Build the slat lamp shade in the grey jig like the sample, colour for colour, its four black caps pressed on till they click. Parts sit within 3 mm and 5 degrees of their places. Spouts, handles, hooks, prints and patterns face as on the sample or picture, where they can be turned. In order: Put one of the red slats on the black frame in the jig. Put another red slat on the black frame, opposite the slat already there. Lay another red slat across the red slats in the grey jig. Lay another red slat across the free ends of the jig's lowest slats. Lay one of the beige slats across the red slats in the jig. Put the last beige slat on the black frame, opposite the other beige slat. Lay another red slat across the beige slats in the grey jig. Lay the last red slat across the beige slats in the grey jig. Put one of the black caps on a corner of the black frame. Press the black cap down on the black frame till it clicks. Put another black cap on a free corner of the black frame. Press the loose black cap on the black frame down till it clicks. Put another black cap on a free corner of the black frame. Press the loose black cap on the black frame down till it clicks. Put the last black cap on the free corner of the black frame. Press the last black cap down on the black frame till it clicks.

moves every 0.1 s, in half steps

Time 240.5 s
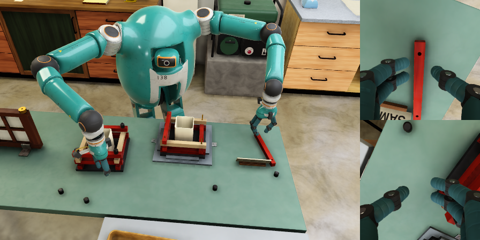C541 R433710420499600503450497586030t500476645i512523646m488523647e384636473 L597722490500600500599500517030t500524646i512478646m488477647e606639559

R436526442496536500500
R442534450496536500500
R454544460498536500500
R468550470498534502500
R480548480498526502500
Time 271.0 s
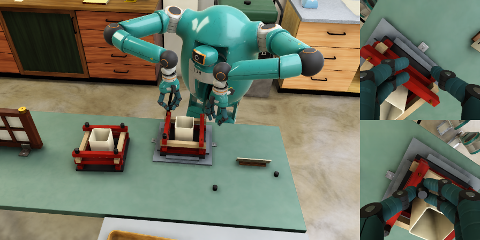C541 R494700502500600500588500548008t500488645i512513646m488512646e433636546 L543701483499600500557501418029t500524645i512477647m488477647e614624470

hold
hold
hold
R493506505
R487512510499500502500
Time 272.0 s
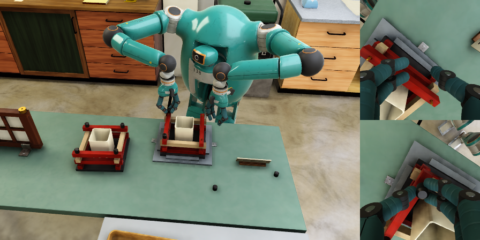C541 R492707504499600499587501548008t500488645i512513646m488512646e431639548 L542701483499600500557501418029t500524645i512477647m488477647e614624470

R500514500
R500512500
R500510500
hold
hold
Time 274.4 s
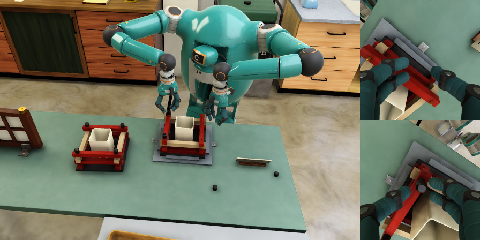C541 R492705504500600500588500548026t500478645i512521647m488521647e431639549 L542701483499600500557501418029t500524645i512477647m488477647e614624470

Rt500505500i500494500m500494500
Rt500505500i500494500m500494500
Rt500505500i500494500m500494500
Rt500505500i500494500m500494500
Rt500505500i500494499m500494499
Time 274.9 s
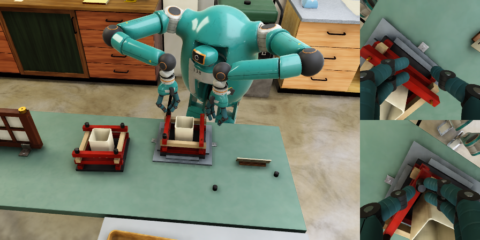C541 R492705504500600500588500548012t500485645i512513647m488514647e431639549 L542701483499600500557501418029t500524645i512477647m488477647e614624470

Rt500505500i500494499m500494499
Rt500505500i500494500m500494500
Rt500505500m500495500
Rt500503500i500498500m500499500
Rt500508497i500493497m500493497
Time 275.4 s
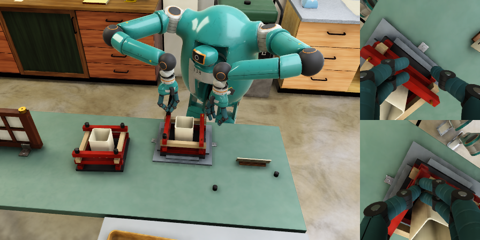C541 R492704505500600500587500548000t500493646i512507647m488507647e431639549 L543701483499600500557501418029t500524645i512477647m488477647e614624470

R498506499t500518490i500484492m500484492
R498510499t500524485i500478488m500479489
R500514500t500518489i500484492m500485492
R502512501t500513493i500489495m500489495
R503514503t500508496i500493497m500493497
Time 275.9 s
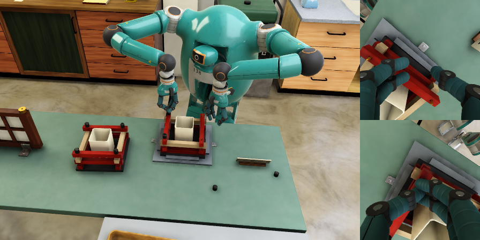C541 R491705504500600499588501548000t500498643i512501645m488502645e431639549 L542701483499600500557501418029t500524645i512477647m488477647e614624470

R503516503t500505498i500496498m500496498
R504518501t500501500i500499500m500499500
R504522501t500501500
R503526503t500501500
R502530501i500500501
R502534501
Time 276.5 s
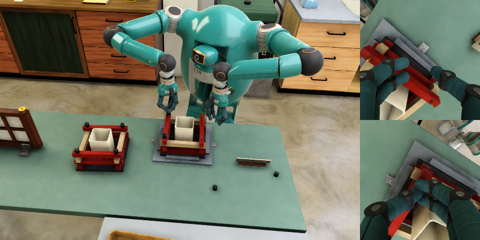C541 R491706504500600499587501548000t500496643i512501644m488501645e431640549 L543701483499600500557501418029t500524645i512477647m488477647e614624470

R502536501
R502538501
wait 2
R500510500500500500500t500500501i500503502m500502501 L498500486
R497484500t500492502i500511503m500510502 L497502472
R487468507t500484502i500519502m500519502 L497506449
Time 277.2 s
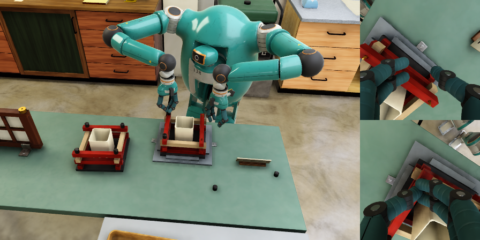C541 R491705504499600499588501548000t500495644i512502645m488502645e430639549 L543702482499600501557501418029t500524645i512477647m488477647e614625469

R472462516t500482502i500518501m500518501e481468533 L497510433
R447480527i500513501m500513501e467474553 L497520418
R428496535m500507500 L494524405
R426504535i500503500 L493528397
R435500530 L494524395498498499500
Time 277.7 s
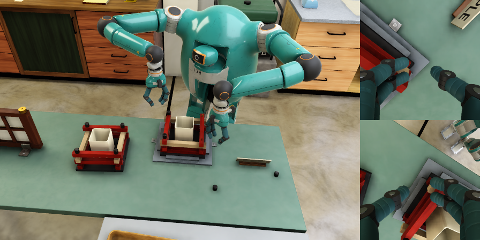C541 R478700510499600498588501548029t500476646i512522647m488522647e422634563 L541706460499600501557501418029t500524645i512477647m488477647e613630469

R456502523500500500500 L496526397
R473502514 L496528399
R488502506 L496532399
L494536403
L495542417
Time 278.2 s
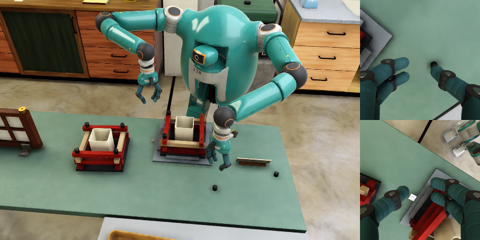C541 R470700515500600498587501548030t500476646i512523647m488523646e419633571 L540714430500600501558501418029t500524645i512477647m488477647e602638468

L496544435497498500500
L497538462
L498528483
L499516494
hold
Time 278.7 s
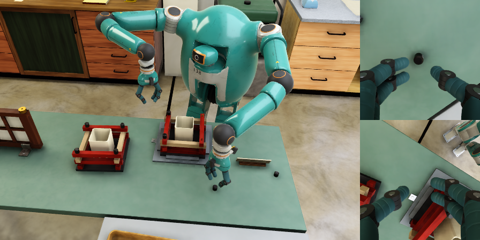C541 R470700515499600498587501548030t500476646i512523647m488523646e419633571 L539722420500600500558500419029t500524645i512477647m488477647e594645468

hold
hold
hold
L500512500
L499524502
L500536503501500498500
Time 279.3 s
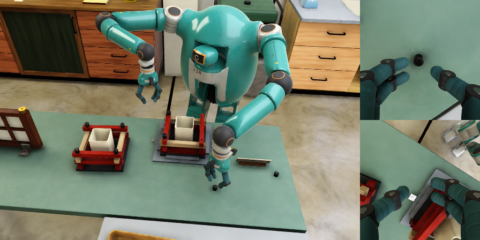C541 R470700515499600498587501548030t500476646i512523647m488523646e419633570 L539724420500600500558500419029t500524645i512477647m488477647e593647468

L502540501t500496500i500505500m500504500
L500538500t500492500i500508500m500508500
L500528500t500492498i500506498m500506498
L500516500t500498500i500503500m500503500
Lt500496500i500505500m500504500
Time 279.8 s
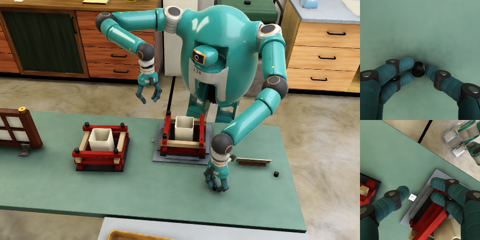C541 R470700515499600498587501548030t500476646i512523647m488523646e419633570 L539732420500600500558500419015t500516645i512484646m488484646e591652469

Lt500497501i500503501m500503501
Lt500498499i500502499m500502499
L500498500t500490496i500508497m500508497
L500492500t500492496i500506497m500506497
L499480502t500493497m500506498
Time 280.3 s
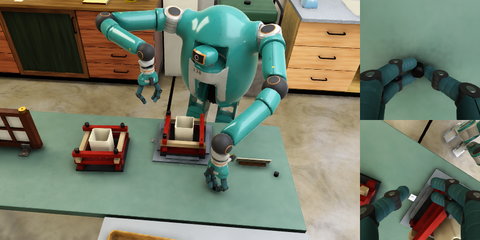C541 R470700515500600498587501548030t500476646i512523647m488523646e419633570 L539732420500600500558500419009t500513644i512487646m488486646e591651469

L499462504t500492497i500506498m500507498
L497448510t500490496i500508497m500509497
L489444530
L480452553t500490496i500509497m500510496
L473452568
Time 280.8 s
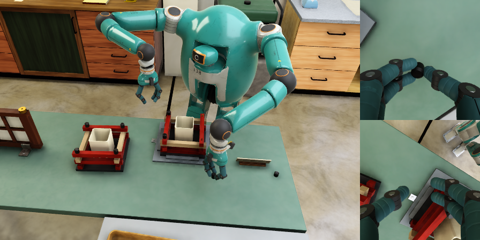C541 R470700515500600498587501548030t500476646i512523647m488523646e419633571 L537719427500600500558500419008t500513644i512488646m488487646e596643468

L471452574502500501500t500489495e517456498
L471452577
L473452578t500488495m500511496
L470452579i500510496
L470452576t500487495
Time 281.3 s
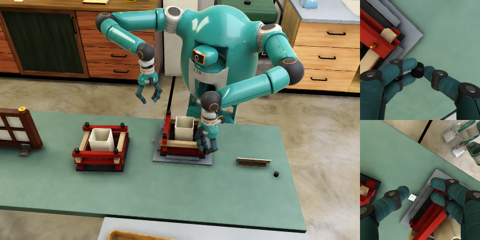C541 R470700515500600498587501548030t500476646i512523647m488523646e419633570 L529706448500600500558500419008t500512644i512488646m488487646e599632468

L475460567
L479466555t500488495
L487476536i500509497
L492486522t500489495m500510496
L497494510t500490495i500508497
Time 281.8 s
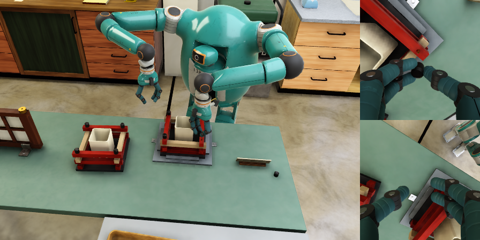C541 R470700515500600498587501548030t500476646i512523647m488523646e419633570 L524698461500600500558500419008t500512644i512488646m488487646e597627469

Lt500490496
Lt500491496m500509497
hold
L500502500i500507497
L507506503503500503500
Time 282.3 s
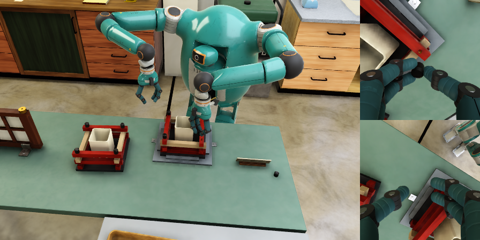C541 R470700515500600498587501548030t500476646i512523647m488523646e419633570 L524698461500600500558500419008t500512644i512488646m488487646e597627469

L515512507503500505500
R500500500 L517520508503500505500
L513528506503500505500
L507526503
L503518500502500501500
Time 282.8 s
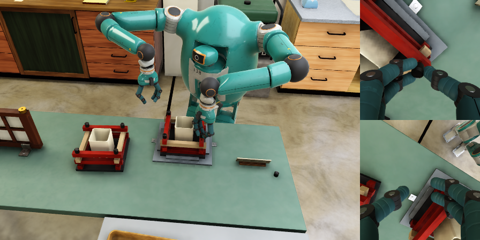C541 R470700515500600498587501548030t500476646i512523647m488523646e419633571 L527703463496600503558505419008t500512644i512488646m488487646e603630468

L500514500
L500514500
L500512500
L500510500
L500506500
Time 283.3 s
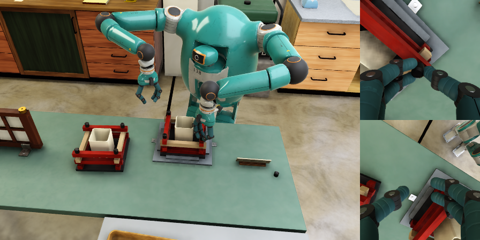C541 R470700515500600498587501548030t500476646i512523647m488523646e419633571 L527707463495600504558506419008t500513644i512488646m488487646e603632468

hold
hold
Lt500493497i500505498m500507497
Lt500498499i500502499m500502499
Lt500501500i500499500m500499500
Lt500502500i500498500m500498500
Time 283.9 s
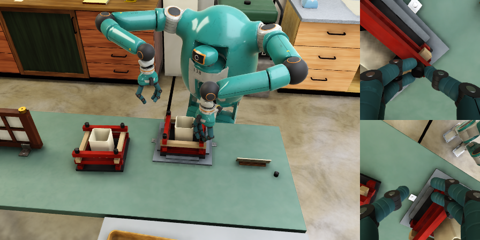C541 R470700515500600498587501548030t500476646i512523647m488523646e419633571 L527707463495600504558506419010t500513645i512488646m488486646e602632468

Lt500503500i500497500m500497500
Lt500504500i500496500m500496500
Lt500505500i500493500m500494500
Lt500505500m500496500
hold
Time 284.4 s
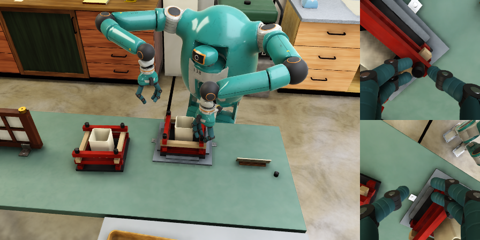C541 R470700515500600498587501548030t500476646i512523647m488523646e419633571 L527707463495600504558506419022t500520645i512481646m488480646e602632468

Lt500502501i500499501
hold
L500494503497500497500
L499486504495500493500
L497478503495500493500
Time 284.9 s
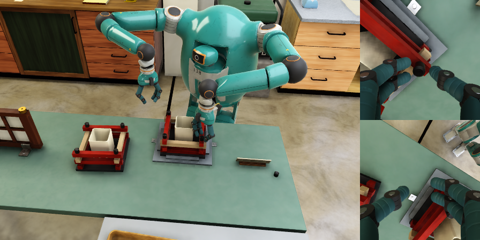C541 R470700515499600498587501548030t500476646i512523647m488523646e419633570 L527705463498600502558503419025t500522646i512479647m488480646e601631468

L500474500497500495500
L501482498498500496500
hold
hold
Lt500495500i500505500m500504500
Li500506500
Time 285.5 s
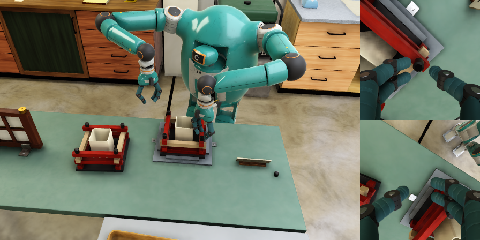C541 R470700515500600498587501548030t500476646i512523647m488523646e419633570 L527702463500600500558500419023t500521646i512481647m488480646e600628468

Lt500494500i500506500m500504500
Lt500494500i500506500m500505500
Lt500495500i500506500
Lt500494500i500506500m500505500
Lt500495500i500506500m500505500
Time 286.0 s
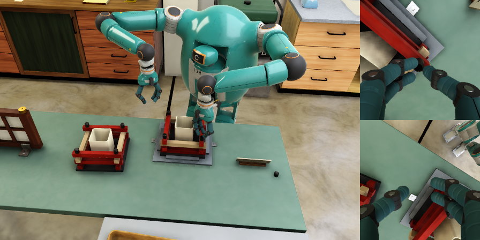C541 R470700515500600498587501548030t500476646i512523647m488523646e419633571 L527702463500600500558500419006t500512646i512490647m488487646e600628468

Lt500495500i500506500m500505500
Lt500495500m500505500
L500504500i500503499m500505500
L500508500t500499499i500502499m500501500
L500510500t500492496i500507497m500505498
